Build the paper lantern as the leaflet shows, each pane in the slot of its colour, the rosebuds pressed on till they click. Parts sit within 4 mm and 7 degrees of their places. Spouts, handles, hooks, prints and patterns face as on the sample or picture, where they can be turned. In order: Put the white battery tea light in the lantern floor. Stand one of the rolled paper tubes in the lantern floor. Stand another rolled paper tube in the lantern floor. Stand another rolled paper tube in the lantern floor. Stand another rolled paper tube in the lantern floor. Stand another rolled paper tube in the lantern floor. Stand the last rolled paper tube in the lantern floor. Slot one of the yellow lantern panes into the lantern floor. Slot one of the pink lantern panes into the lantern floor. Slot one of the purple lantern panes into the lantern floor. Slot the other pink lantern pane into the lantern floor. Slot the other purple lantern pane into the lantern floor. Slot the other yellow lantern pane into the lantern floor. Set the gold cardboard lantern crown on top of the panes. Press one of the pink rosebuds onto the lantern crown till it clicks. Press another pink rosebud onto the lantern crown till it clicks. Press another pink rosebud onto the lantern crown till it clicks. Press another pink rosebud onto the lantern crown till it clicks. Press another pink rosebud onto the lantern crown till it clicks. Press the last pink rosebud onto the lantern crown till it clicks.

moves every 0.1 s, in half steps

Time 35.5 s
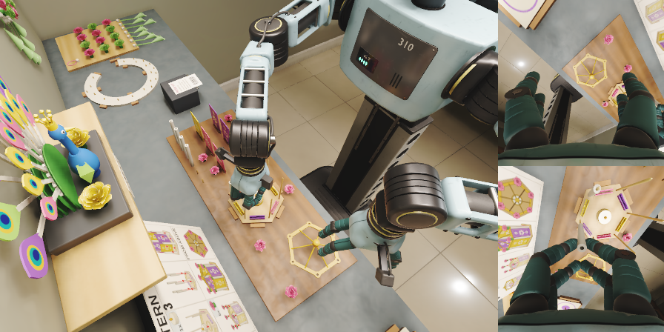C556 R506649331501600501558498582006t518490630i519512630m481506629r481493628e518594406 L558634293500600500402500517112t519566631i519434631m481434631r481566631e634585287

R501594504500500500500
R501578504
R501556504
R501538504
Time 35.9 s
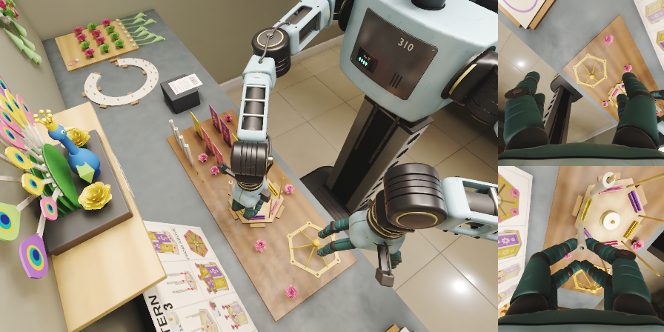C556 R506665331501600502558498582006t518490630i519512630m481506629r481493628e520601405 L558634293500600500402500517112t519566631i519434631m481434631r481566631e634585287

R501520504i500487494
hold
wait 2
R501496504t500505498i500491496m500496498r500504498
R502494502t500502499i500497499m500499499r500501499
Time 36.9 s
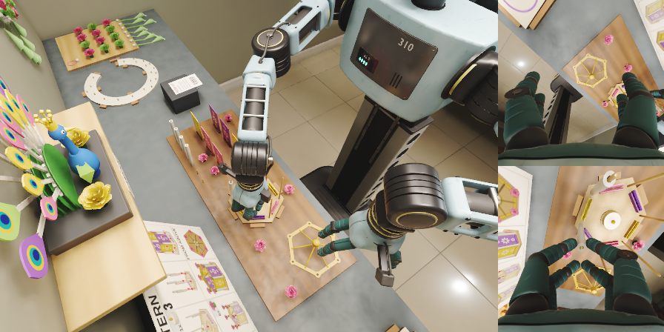C556 R506663331501600501558498582012t518486631i519515630m481508629r481490628e519601406 L558634293500600500402500517112t519566631i519434631m481434631r481566631e634585287

R475434533i500505500m500510502r500491502
R455448556m500508502r500493502
R433474579
R419492595i500500501m500503501r500497501
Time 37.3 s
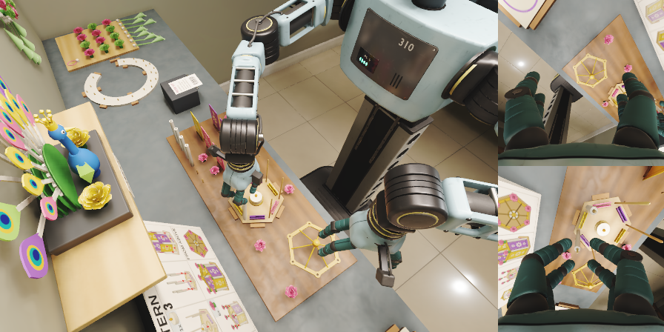C556 R499654338500600501558499582023t518480631i519520630m481518631r481482630e511597414 L558634293500600500402500517112t519566631i519434631m481434631r481566631e634585287

R412504602500500500500
R411508606
R411510606
R411510604500502500500
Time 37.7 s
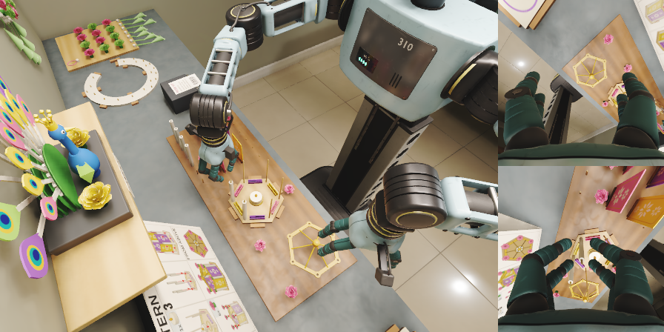C556 R485655353500600501558499582024t518480631i519520631m481519631r481480631e502598430 L558634293500600500402500517112t519566631i519434631m481434631r481566631e635585287

R411510604
R411512604500500502500
R416518599
R426526588500500502500
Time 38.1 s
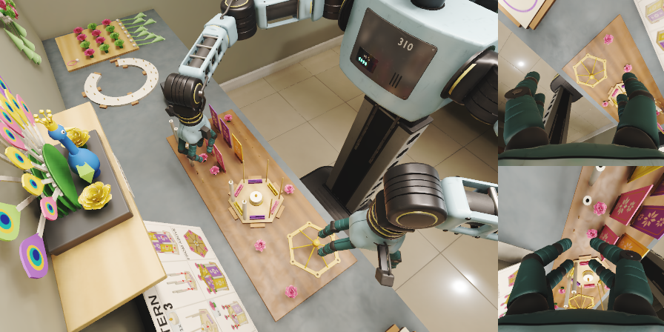C556 R468658373500600500558500581024t518480631i519520631m481519631r481480631e499598443 L558634293500600500402500517112t519566631i519434631m481434631r481566631e635585287

R450538561
R473548534
R492546515
R499536506
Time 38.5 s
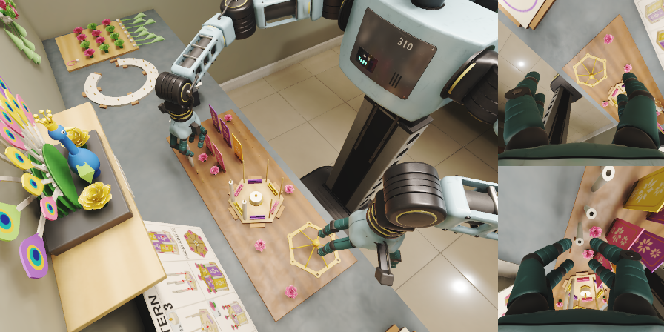C556 R461665381500600500558500581024t518480631i519520631m481519631r481480631e498601447 L558634293500600500402500517112t519566631i519434631m481434631r481566631e635585287

R502522502
hold
hold
hold
hold
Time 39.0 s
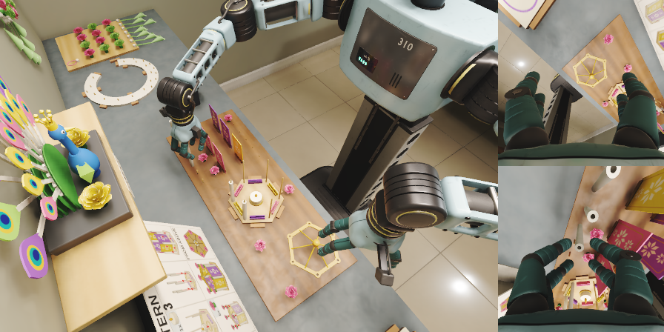C556 R461668381500600500558500581024t518480631i519520631m481519631r481480631e499603447 L558634293500600500402500517112t519566631i519434631m481434631r481566631e635585287

hold
R504498501
hold
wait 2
R500502500t500505500i500494500m500495500r500505500
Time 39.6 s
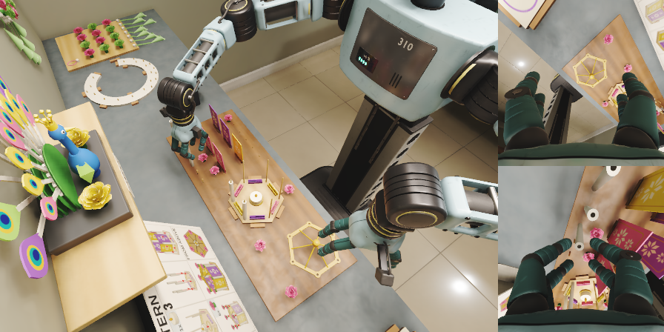C556 R461668381500600500558500581023t518480631i519520631m481519631r481480631e499603447 L558634293500600500402500517112t519566631i519434631m481434631r481566631e635585287

R498504500t500510500
Rt500504500i500494499m500495500
Rt500504500i500494500m500495500r500505500
Rt500503500m500495500r500505500
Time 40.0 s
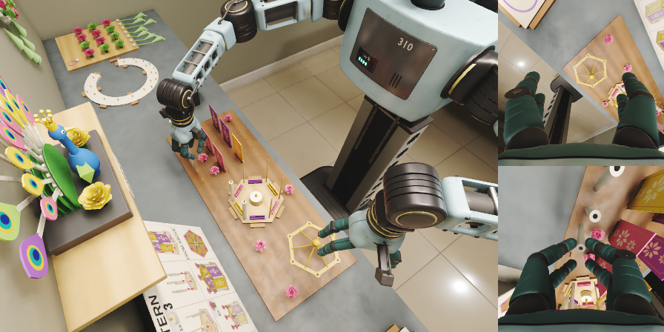C556 R460669380500600500558500581009t518487631i519513631m481513631r481486631e499603446 L558634293500600500402500517112t519566631i519434631m481434631r481566631e635585287

R502500502t500502500i500497499m500497499r500502499
Rt500504498i500493496m500494497r500506497
Rt500507496i500488494m500490495r500510495
Rt500508497i500488495m500490496
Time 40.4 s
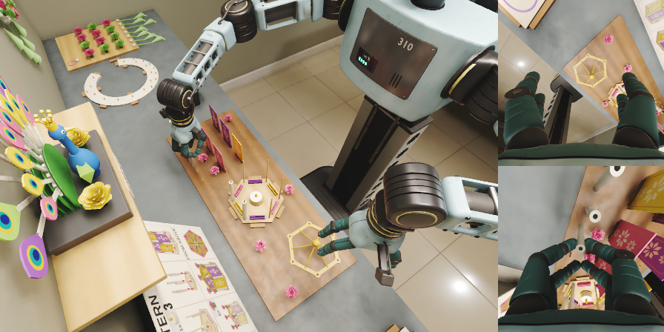C556 R460669380500600500558500581006t518489630i519511630m481506628r481493628e499603446 L558634293500600500402500517112t519566631i519434631m481434631r481566631e635585287

R502496502m500493497r500507497
R502484502
R504468501i500488495
R509444497
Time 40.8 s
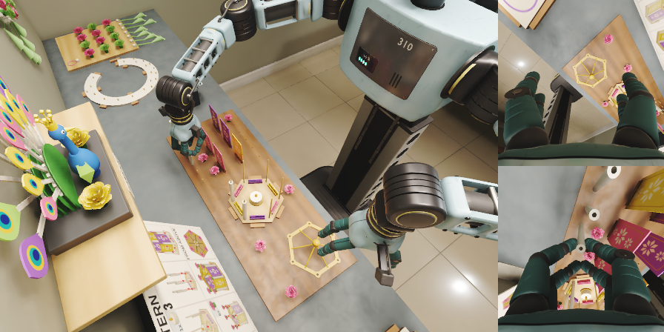C556 R460665380500600500558500581006t518489630i519511630m481506628r481493628e499602447 L558634293500600500402500517112t519566631i519434631m481434631r481566631e635585287

R520424489
R543416472
R566420453
R582430440
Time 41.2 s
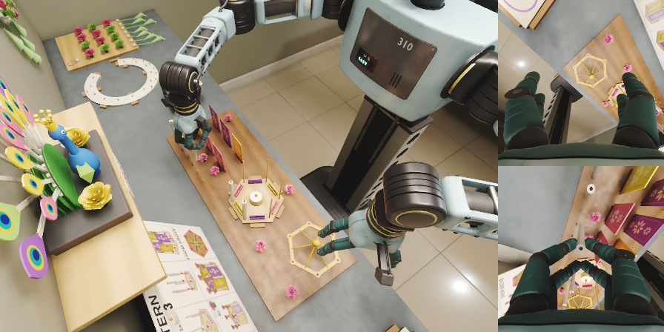C556 R466653376499600500558500581006t518489630i519511630m481506628r481493628e498597446 L558634293500600500402500517112t519566631i519434631m481434631r481566631e635585287

R593440431
R598450428
R600456426
R600458426
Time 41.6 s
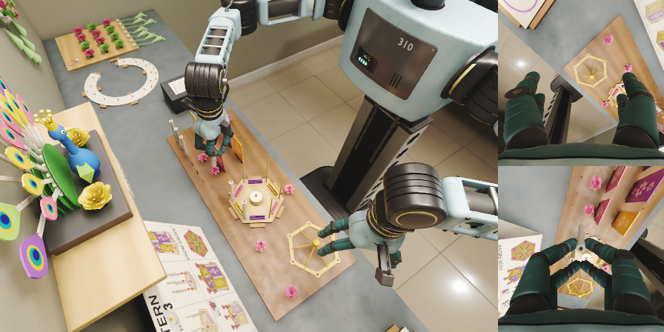C556 R485643362499600500558500581006t518489630i519511630m481506628r481493628e499593438 L558634293500600500402500517112t519566631i519434631m481434631r481566631e634585287

R601460424498498498500
R600460426
R600460426
R598460428
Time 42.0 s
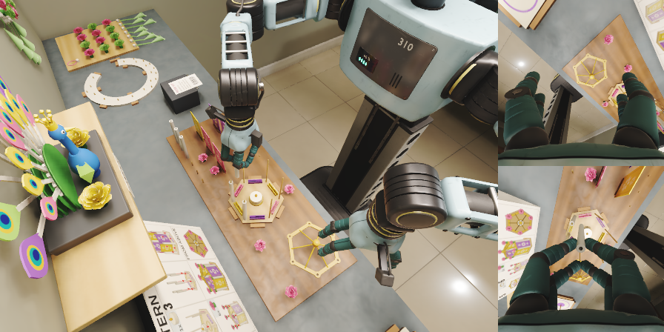C556 R502636348500600500558500582006t518489630i519511630m481506628r481493628e504590426 L558634293500600500402500517112t519566631i519434631m481434631r481566631e634585287

R596462430
R591466433
R586470438
R573478448
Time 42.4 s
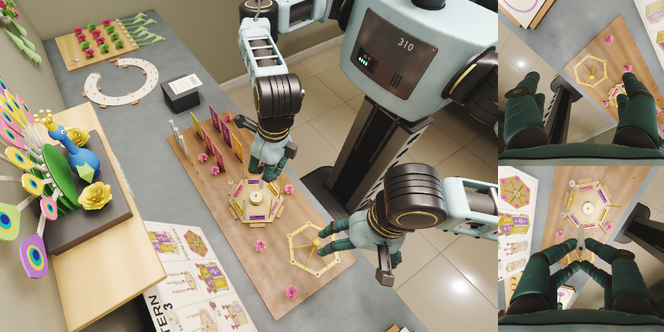C556 R518630336500600500558500582006t518489630i519511630m481506628r481493628e511587413 L558634293500600500402500517112t519566631i519434631m481434631r481566631e634585287

R557488460
R534502477
R517512493
R504514501
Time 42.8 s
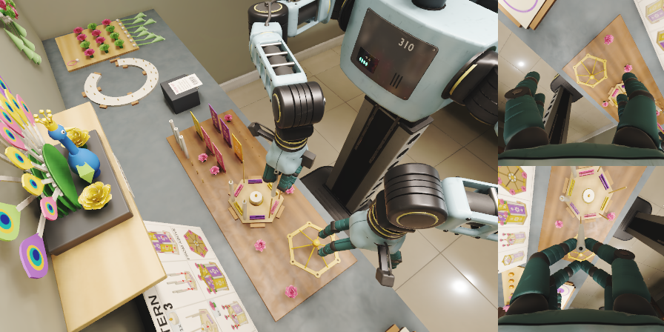C556 R524631331500600500558500582006t518489630i519511630m481506628r481493628e516586407 L558634293500600500402500517112t519566631i519434631m481434631r481566631e634585287

hold
hold
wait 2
R501498504
R501500504
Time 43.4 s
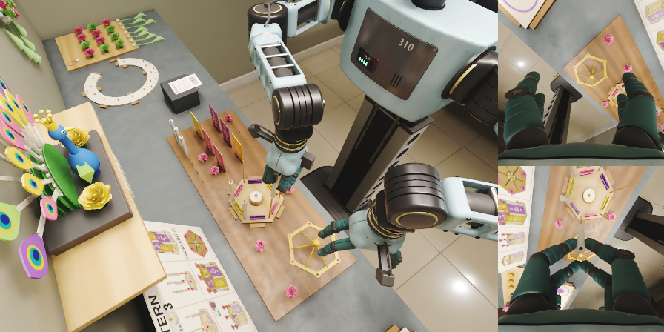C556 R524632331500600500558500582006t518489630i519511630m481506628r481493628e516587408 L558634293500600500402500517112t519566631i519434631m481434631r481566631e634585287

R501508504
R501516504500500502500
R499522504
R499524504
